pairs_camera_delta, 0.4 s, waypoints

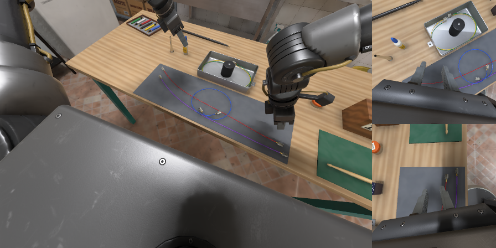R 345 -6 453, 48 52 71, -26 85 -45, 29. L -13 -354 519, 43 20 88, 36 86 -37, 40. Base. Camera 487, 0 -45 -89

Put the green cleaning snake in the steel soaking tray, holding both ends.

R: position x=+2 y=+33 z=-3 rotation rx=+1.7 ry=+6.0 rz=+14.8 | L: position x=-22 y=+3 z=-9 rotation rx=-2.8 ry=-1.8 rz=-6.0 | base forward=+0 left=+0 turn_left=+0.0
